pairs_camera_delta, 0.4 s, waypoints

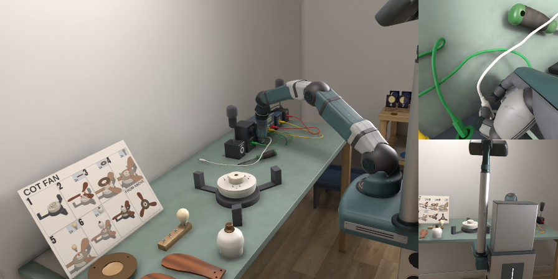R 274 -13 1909, 13 34 93, -21 93 -31, 0, tips 22 38 106, 18 57 108, 6 45 63. Base. Camera 746, -10 -93 -37

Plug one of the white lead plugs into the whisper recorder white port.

position x=-2 y=+0 z=-1 rotation rx=+0.1 ry=+0.0 rz=+0.0 thumb thumb_x=+0 thumb_y=-1 thumb_z=+0 index index_x=+0 index_y=+1 index_z=+0 middle middle_x=+0 middle_y=+0 middle_z=+0 | base forward=+0 left=+0 turn_left=-0.1
